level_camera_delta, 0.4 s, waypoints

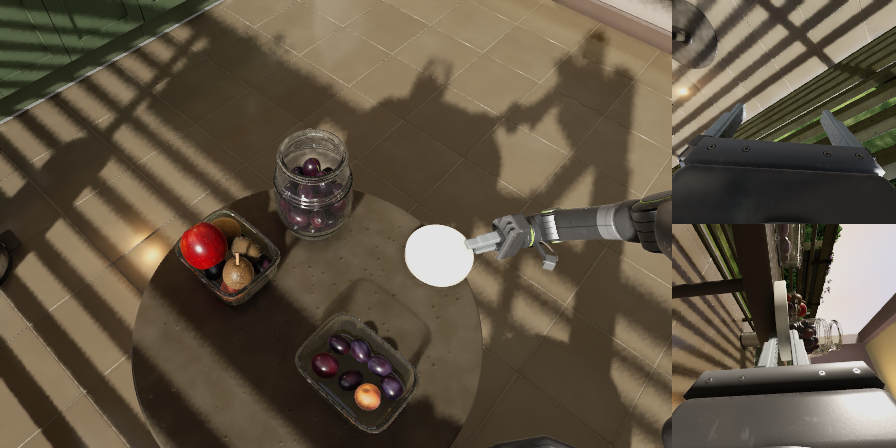R 310 941 573, -96 0 -29, 0 -100 0, 16. L -38 840 -308, 0 100 0, 16 0 -99, 110. Camera 950, 2 83 56, 100 -2 0

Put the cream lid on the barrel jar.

R487374505501497498496 L500500500
